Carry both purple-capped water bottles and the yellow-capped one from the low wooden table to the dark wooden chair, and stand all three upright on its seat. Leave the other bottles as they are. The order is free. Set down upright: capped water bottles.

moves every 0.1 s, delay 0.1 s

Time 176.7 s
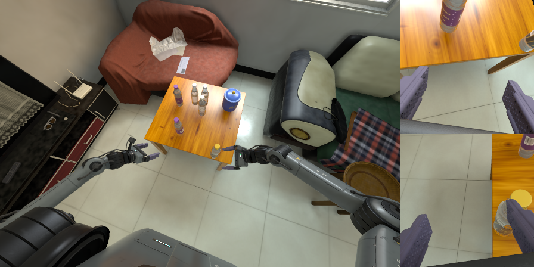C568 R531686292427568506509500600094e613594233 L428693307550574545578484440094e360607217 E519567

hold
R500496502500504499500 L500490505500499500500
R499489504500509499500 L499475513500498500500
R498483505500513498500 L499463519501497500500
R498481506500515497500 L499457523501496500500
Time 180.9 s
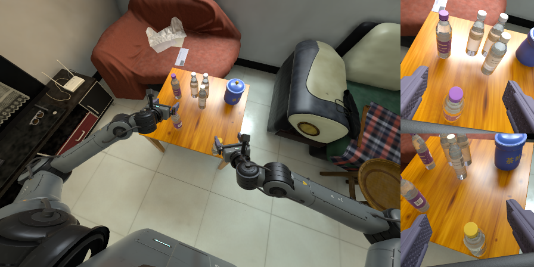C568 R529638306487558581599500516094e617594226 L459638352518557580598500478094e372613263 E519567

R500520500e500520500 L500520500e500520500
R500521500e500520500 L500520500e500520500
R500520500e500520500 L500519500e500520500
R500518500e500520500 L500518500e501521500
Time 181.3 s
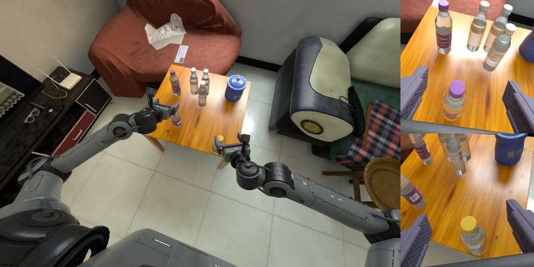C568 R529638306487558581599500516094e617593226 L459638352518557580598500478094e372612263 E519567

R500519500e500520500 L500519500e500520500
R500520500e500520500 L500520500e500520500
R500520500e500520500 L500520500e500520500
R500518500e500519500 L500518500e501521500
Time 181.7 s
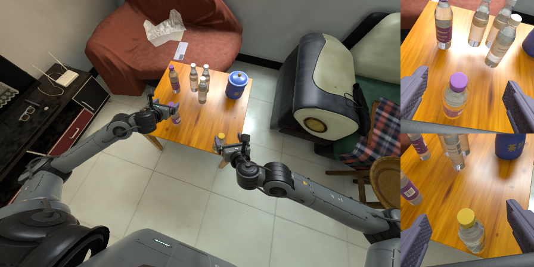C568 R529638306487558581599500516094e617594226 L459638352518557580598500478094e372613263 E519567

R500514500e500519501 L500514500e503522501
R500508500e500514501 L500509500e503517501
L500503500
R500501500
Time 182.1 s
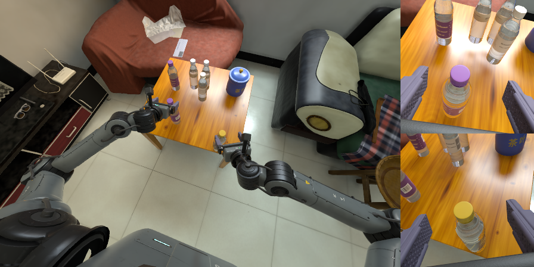C568 R529635306487558581599500516094e617594227 L459636352518557580598500478094e373614263 E519567

hold
hold
hold
R498516500 L499516500
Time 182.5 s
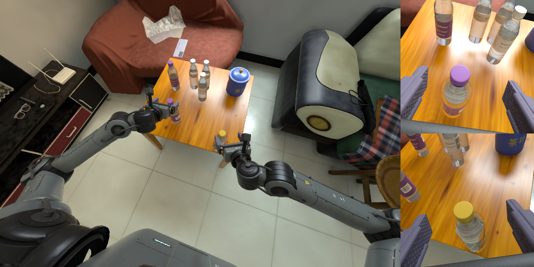C568 R529636306487558581599500516094e617594227 L459636352518557580598500478094e373614263 E519567

R496532500 L497531501
R495542499501500500500 L495540501
R496545501 L495543503
R497546505 L498545506
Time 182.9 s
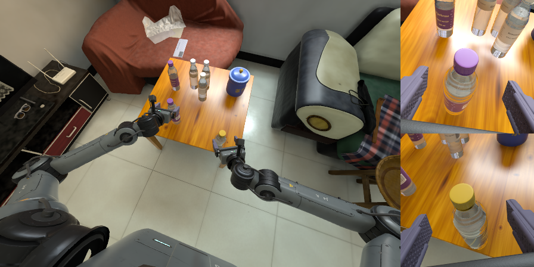C568 R527653307487557581599500516094e615597229 L457652353518558580598500478094e371612262 E519567

R497545508e484514513 L500544509e512516497
R498539510 L502538511
R498531512 L502532512
R498525514 L503525514
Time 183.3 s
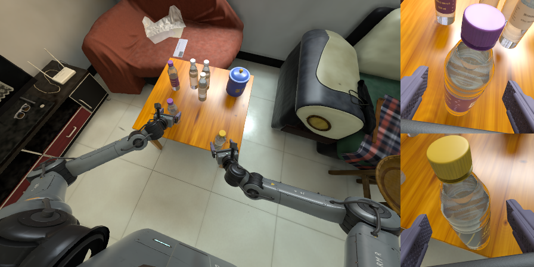C568 R526670311487557581599500516094e608603233 L458669357518557580598500478094e376618262 E519567

R497521515500500500460 L504520516500500500460
R497517515500500500460 L504517515499500500460
R498513513500500500460 L503513513499500500460
R499507507 L501507507
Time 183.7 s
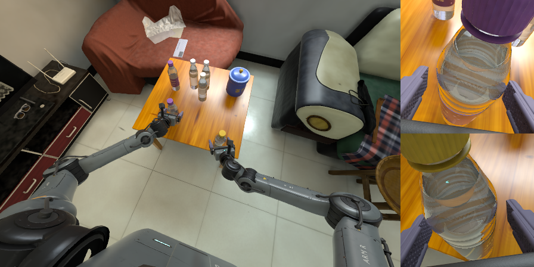C568 R525677317487557581599500516093e603607236 L459677364518558580598500478093e382622264 E519567

hold
R500500499500500500460 L500501499500500500460
R500500500500501500460 L500501500500500500460
R500500500500500500490 L500501500500500500490
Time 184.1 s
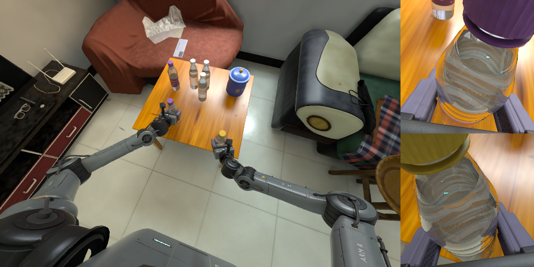C568 R525678318488557581599500515063e603607236 L459677364518558580598500478062e383622264 E519567

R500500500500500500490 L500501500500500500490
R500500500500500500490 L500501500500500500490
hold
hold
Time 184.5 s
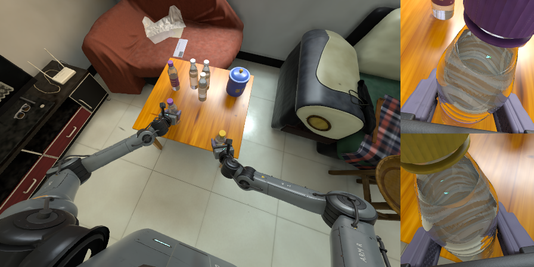C568 R525678318488557581599500515062e603607236 L460677364518558580598500478062e383622264 E519567

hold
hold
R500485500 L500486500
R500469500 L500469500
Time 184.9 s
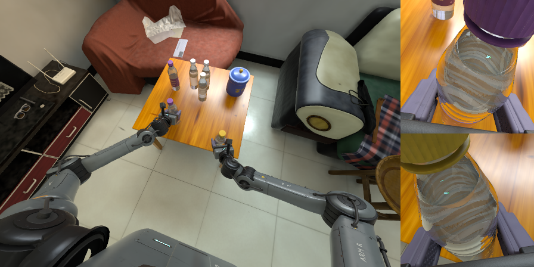C568 R525676318488557581599500515062e604606236 L459676364518558579598500478062e382622265 E519567

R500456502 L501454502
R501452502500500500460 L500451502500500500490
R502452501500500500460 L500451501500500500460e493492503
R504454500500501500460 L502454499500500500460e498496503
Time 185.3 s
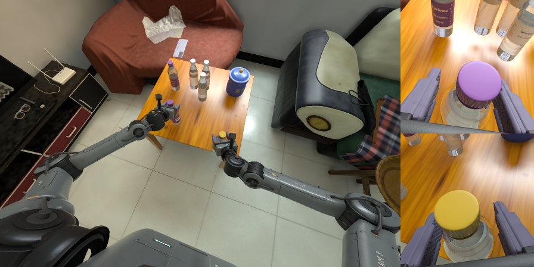C568 R525656318487557581599500516065e610599234 L459655364518557580598500478065e377616266 E519567

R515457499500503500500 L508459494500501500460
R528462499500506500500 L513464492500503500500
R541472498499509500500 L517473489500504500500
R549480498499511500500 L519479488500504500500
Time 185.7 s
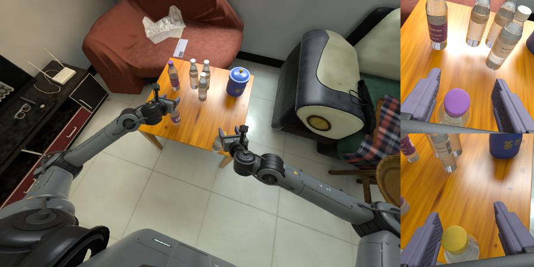C568 R536639317494557582600500507061e616596227 L464639361521557579597500474065e379617268 E519567

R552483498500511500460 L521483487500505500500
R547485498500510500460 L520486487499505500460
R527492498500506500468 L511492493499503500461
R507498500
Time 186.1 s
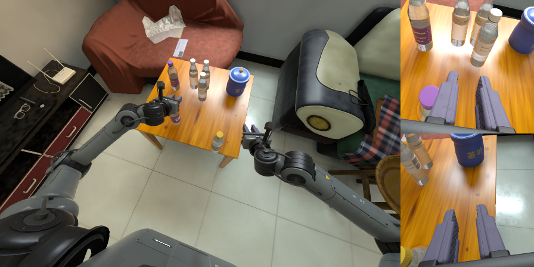C568 R555633316505557582600500494025e622592219 L472633356526557578595500469010e384620270 E519567

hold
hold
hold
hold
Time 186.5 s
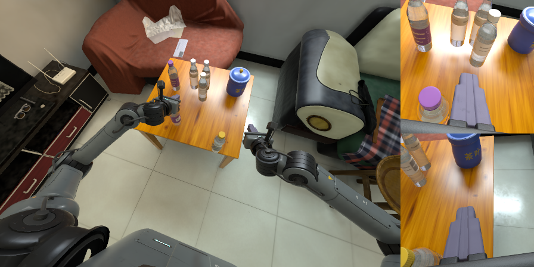C568 R554633317505557582600500494000e622592219 L471633356526558578595500468000e384620270 E519567

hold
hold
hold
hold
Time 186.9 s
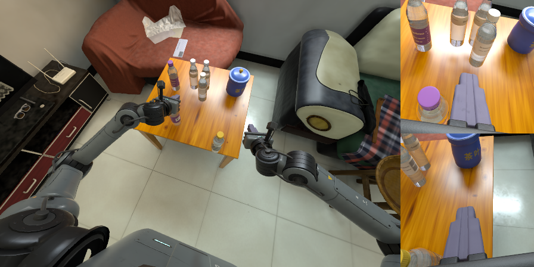C568 R554633317505557582600500494000e622592219 L472633356526558578595500468000e384620270 E519567

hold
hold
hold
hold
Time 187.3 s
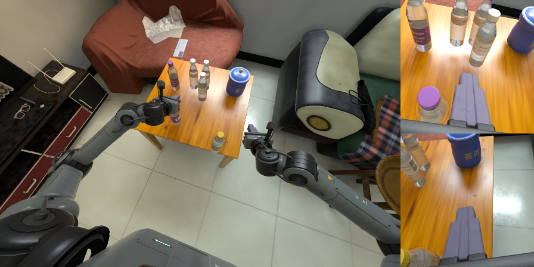C568 R554633317505557582600500494000e622592219 L472633356526558578595500468000e384620270 E519567

R488502495500497500540 L494501497500499500540
R475504489500494500540 L488503495500497500540
R465506484500492500540 L483505493500496500540
R461507483500490500540 L481506491500496500540
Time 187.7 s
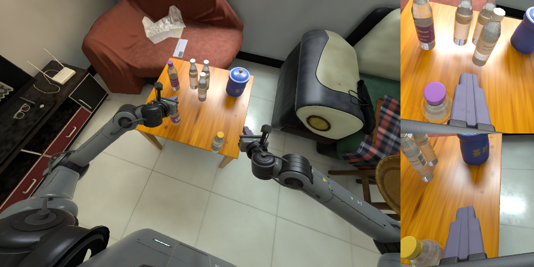C568 R545635312499557582600500501003e620594220 L467634354523558578596500472008e380618267 E519567

R460506483500490500540 L482506491500496500540
R462505483500490500540 L483505492501496500540
R468505486500491500540 L485505493501497500540
R475504489500493500540 L488504494500498500540
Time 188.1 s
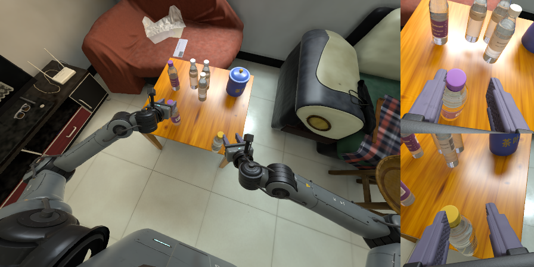C568 R529638305487557581599500516061e618596224 L460637351519557580597500477065e372613263 E519567

R486502494500497500533 L494502497500499500529
R496501498500499500500
hold
hold
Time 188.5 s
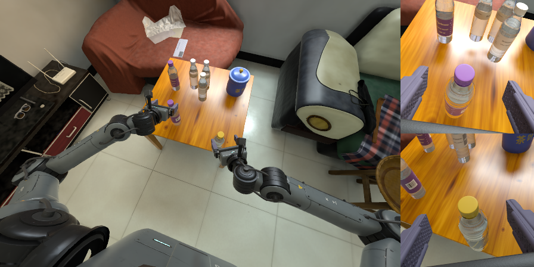C568 R525638304485557581598500519094e617597225 L458637350518557580598500478094e370612262 E519567

R500515500 L500516500
R499530501 L499532500
R500539501 L498540501499499500500
R500542503500500501500 L499543503
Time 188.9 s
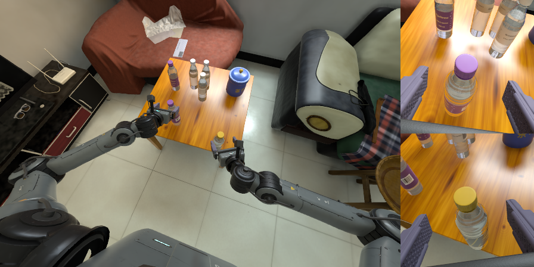C568 R525649304484557580598500519094e615599226 L458649350517558580598500479094e370611262 E519567

R499543507 L501544507
R499542510500500500500 L502542510
R498536511 L502535512
R497528512 L502528512e515515500
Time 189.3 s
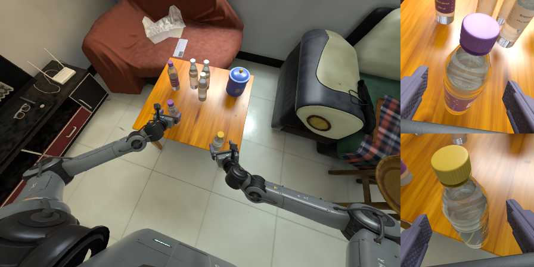C568 R524667308484557580598500519094e610605228 L458667354517558580598499479094e375616262 E519567

R497523514 L503523514
R497519515500500500460 L504520515500500500460
R497516515500500500460 L504515515500500500460
R498513513500500500460 L503512512500500500460
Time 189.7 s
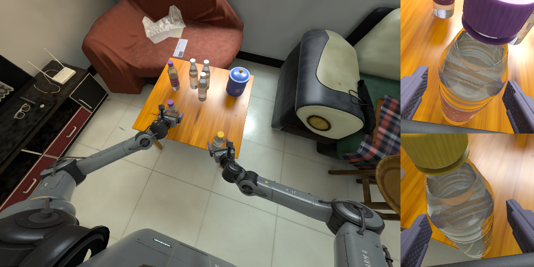C568 R523676314484557580598500519094e605609232 L460676361517558580598500479092e381622263 E519567

R499507507 L501507507500500500460
L501503501500500500460
R500500499500500500460 L500500499500500500460
R500500499500500500460 L500500499500500500490
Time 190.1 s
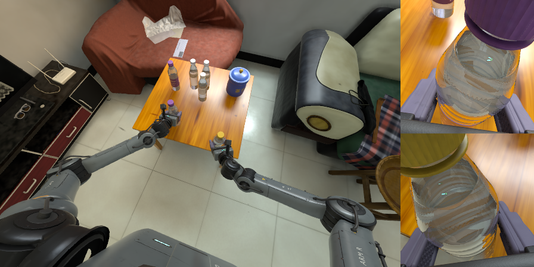C568 R523678316484557580598500519064e603610232 L460677363517558580598500479062e383622264 E519567

R501500500500500500490 L500500500500500500490
R501500500500500500490 L500500500500500500490
R501500500500500500490
R501500500500500500490
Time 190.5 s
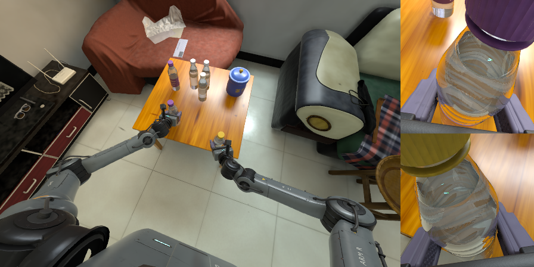C568 R523678316484557580598501519062e604610232 L460677363517558580598499479062e383622264 E519567

hold
hold
hold
R501485500 L500485500
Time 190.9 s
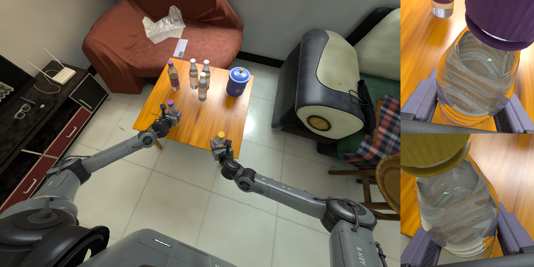C568 R523678316484557580598501519062e604610232 L460677363517558580598499479062e383622264 E519567

R501468500 L500469500
R499454502 L501454502
R499449503 L501448503
R500447503500500500500 L501446502e493492503
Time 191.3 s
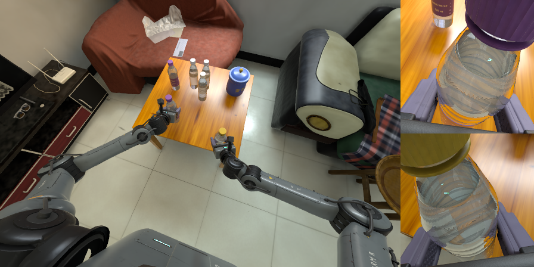C568 R523661316484558580598500519062e609604232 L460661362517558580598500479062e378617266 E519567

R504449501500501500500e511484499 L503448501
R517454500500504500500 L508455497501502500500
R530460501500507500500 L514461494501503500500
R543470501501510500500 L518470492500504500500
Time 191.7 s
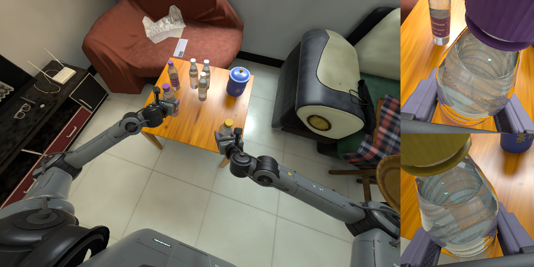C568 R530642316489558581599500514062e614598229 L463642360519558579597500477062e379617267 E519567

R551476501501512500500 L519476490500505499500
R554480500500512500500 L520480489501505499500
R554481500500512500500 L521481489501505500500
R554482500500512500500 L521481489500505500500e521513504
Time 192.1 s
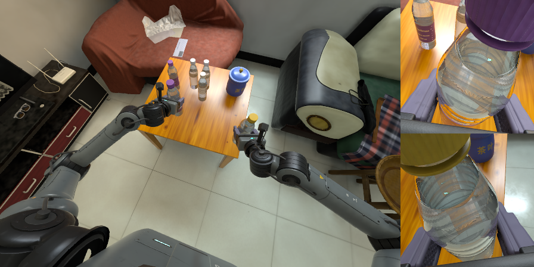C568 R553633315503558581600500496062e621593219 L472633355525558578595500469062e384621269 E519567

R554481501500513499500 L521482489500505500500e524515503
R551482500501512499500 L520483490501504500500e524514504
R546484500501510500500 L517485491501504500500e524513505
R535488500500508500500 L513488492500504500500e522510504
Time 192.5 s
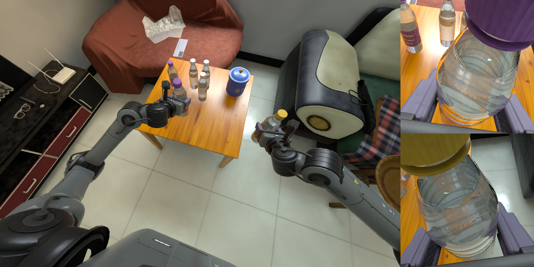C568 R575627315517558580598500480062e626587212 L480627350530557576593501463062e395627270 E519567

R524491501500506500500 L509491495e517506503
R512495501 L505495499e509503502
Le503501501
L500499500
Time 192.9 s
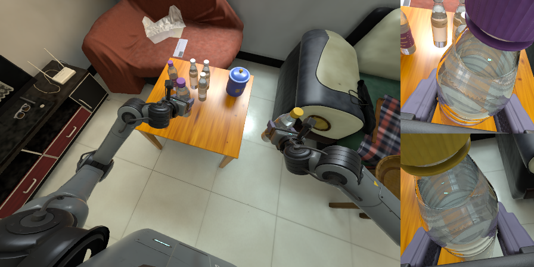C568 R581625315521558579597500474062e627585210 L483625349531557576592501461062e399629271 E519567

hold
hold
hold
hold
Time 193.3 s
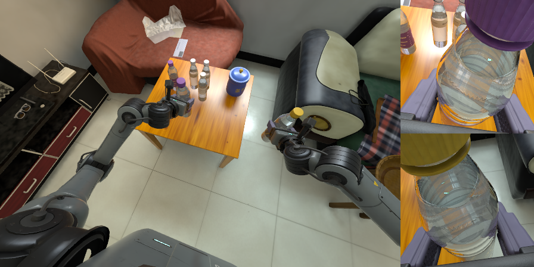C568 R581625315521558579597500474062e627585210 L482625349531557576592501461062e400629271 E519567

R500498501 L501499501
R500498502
hold
hold
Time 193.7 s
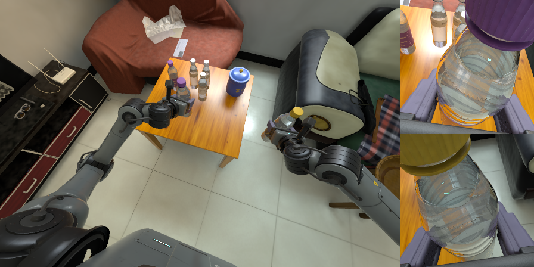C568 R581625315521558579597500474062e627585210 L483625349531557576592501461062e400629271 E519567

hold
E502499
E516494
E542485
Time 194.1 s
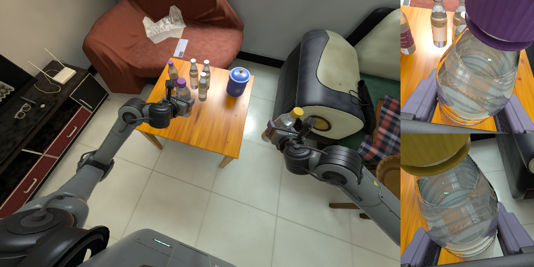C567 R582625314522558578596500473062e627585208 L485625349533557575592501460062e400629273 E520567

E575473
E606462
E630453
E643448
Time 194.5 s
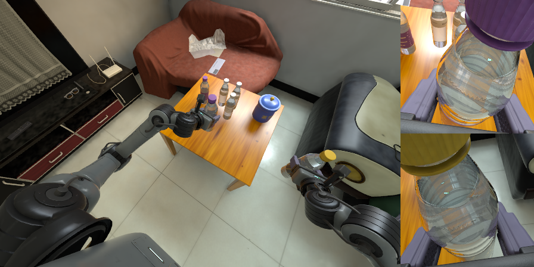C559 R606627272551558563578500437062e605587157 L530627343559557556569501427062e422631306 E543559

E644447
E633451
E611459
E580471
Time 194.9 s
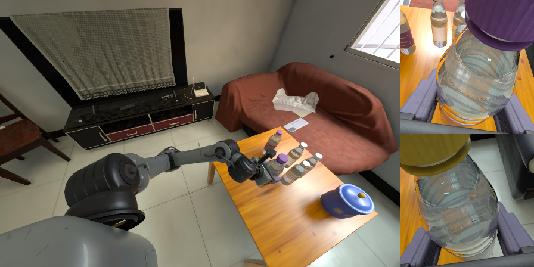C547 R609631202578558524530500404062e545591107 L585631303581557513516501401062e476635332 E577546

E546484
hold
hold
hold
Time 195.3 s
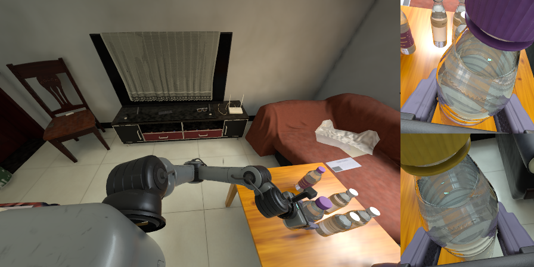C543 R603632184581558511514500401062e525593101 L596632288582557501500501400062e492636334 E586543

hold
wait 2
B500501501
B497504504
B493509510
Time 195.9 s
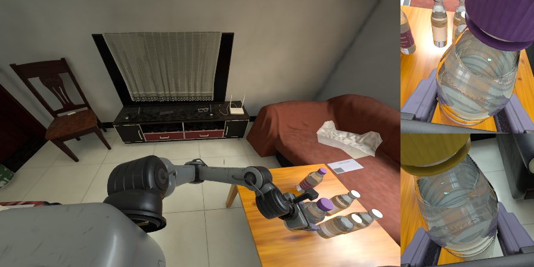C543 R603632183581558511514500401062e524593101 L596632287582557500500500400062e492636334 E586543

B489515517
B484522523
B480527529
B476532534
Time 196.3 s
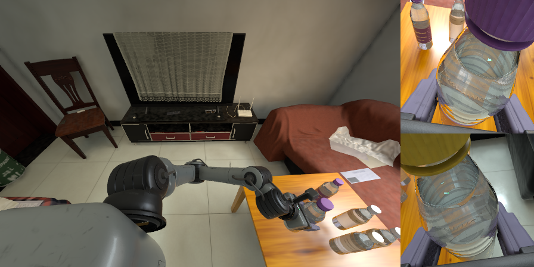C543 R603632184581558511514500401062e524593101 L596632287582557500500500400062e492636334 E586543

L500499501 B473536539
B469541544
B466544549
B463547552
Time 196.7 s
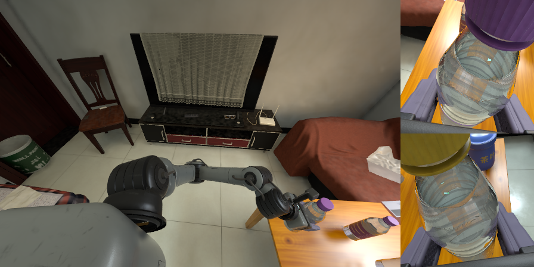C543 R604632184581558511514500401062e524593101 L596632287582557500500500400062e492636334 E586543

B461550555
B459553558
B457554560
B456555561
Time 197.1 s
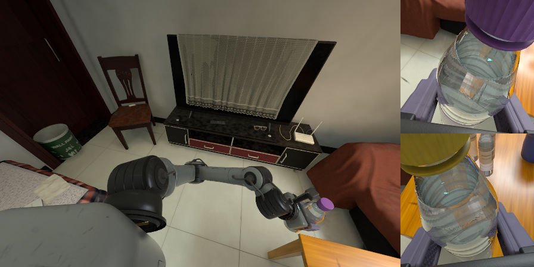C543 R604632184581558511514500401062e524593101 L596632287582557500500500400062e492636334 E586543

B456555561
B456555561
B457555561
B458553559
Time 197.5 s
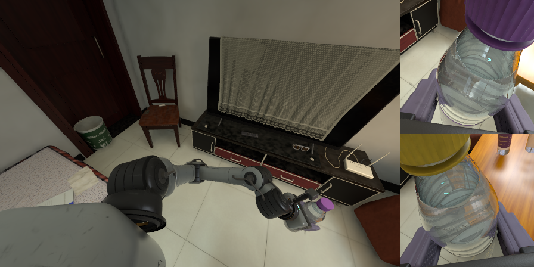C543 R603632184581558511514500401062e524593101 L596632287582557500500500400062e493636334 E586543

B459552557
B461550554
B464546551
B467542547
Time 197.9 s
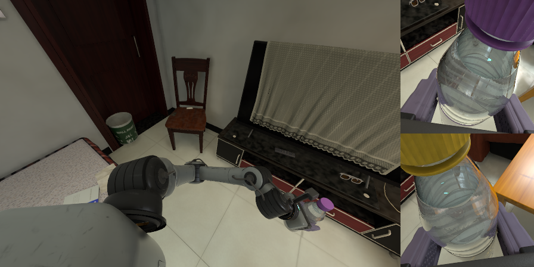C543 R603633184581558511514500401062e525593100 L596632288582557500500501400062e493636334 E586543

B471539543
B474535538
B478530533
B482524527
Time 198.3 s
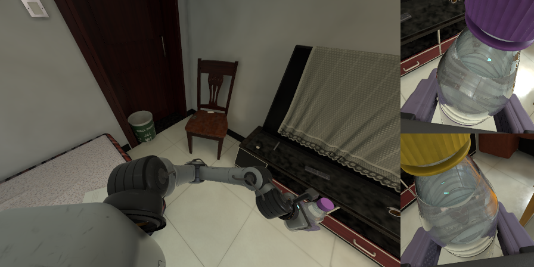C543 R603632184581558511514500401062e525593100 L596632288582557500500501400062e493636334 E586543

B486519520
B490514514
B494508508
B499503504
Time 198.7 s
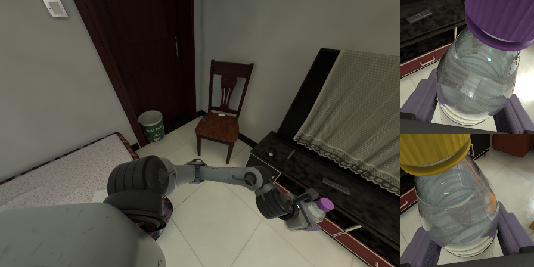C543 R603632184581558511514500401062e525593100 L596632287582557500500501400062e493636334 E586543

B502505505
B504511511
B507519518
B509527525
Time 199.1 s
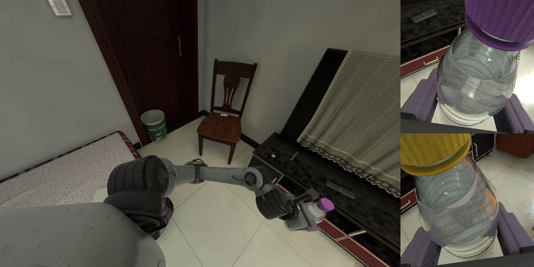C543 R603632183581558511514499401062e524592101 L596633287582557500500500400062e493636334 E586543

B511534531
B512539537
B514544542
B515549547
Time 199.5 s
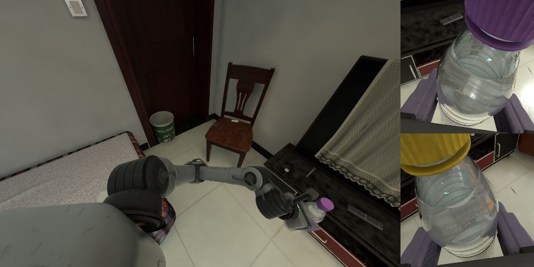C543 R603632183581558511514500401062e524593101 L596632287582557500500500400062e493636334 E586543

B516554552
B517559556
B519562558
B519564560
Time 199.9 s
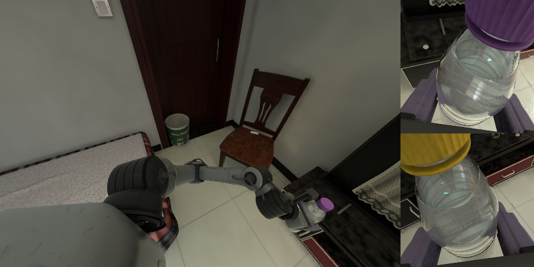C543 R603632184581558511514500401062e524593101 L596632287582557500500500400062e493636334 E586543

B519566562
B520567564
B520567564
B520567564
